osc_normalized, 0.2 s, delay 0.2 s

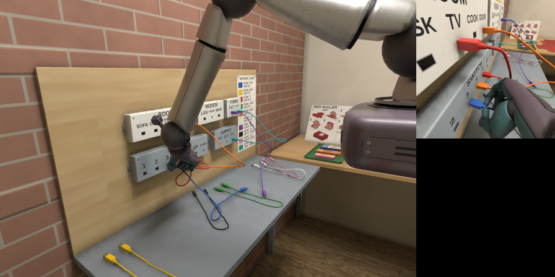R 663 29 981, 58 0 -81, 0 -100 0, 0, tips 17 37 105, 19 54 108, 7 43 67, -10 40 59, -21 40 54. Base. Camera 81 568 1278, 61 -76 -24, -79 -62 -4

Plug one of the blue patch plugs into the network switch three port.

[0.031, -0.001, 0.002, 0.000, 0.000, 0.000, 1.00, 0.000, 0.000, 0.000, 0.000, 0.000, 0.000, 0.000, 0.006, -0.010, 0.000, 0.000, 0.000, -0.002, 0.005, -0.011, 0.000, 0.000, 0.000]
